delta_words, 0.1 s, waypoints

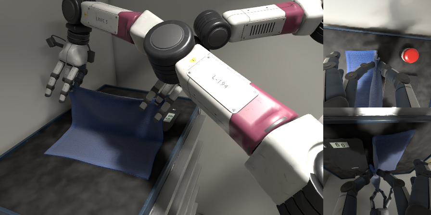R -7 313 614, -53 84 11, -28 -5 -96, 3, tips 0 -17 146, 23 87 140, 0 5 148, -23 88 140. L -274 310 705, -26 96 6, 32 3 95, 4, tips 0 10 146, 23 -88 140, 0 -12 147, -23 -88 140. Camera 1425, 0 48 88, 100 0 0

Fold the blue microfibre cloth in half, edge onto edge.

R left 1 down 1 away 1 tipaway 0 close 3t500507497i500500500m500491496r500500500 L left 1 down 2 tipaway 0 close 4t500494497i500500500m500508498r500500500
